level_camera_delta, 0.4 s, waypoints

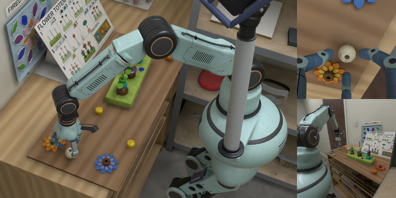R -179 1310 931, 1 100 1, -56 1 -83, 51, tips 0 -33 147, 29 17 147, -29 16 147. Base. Camera 1378, 6 74 67, 100 -8 0

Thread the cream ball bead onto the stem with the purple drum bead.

R500537500500500500501i501501500m499500500 B500500500
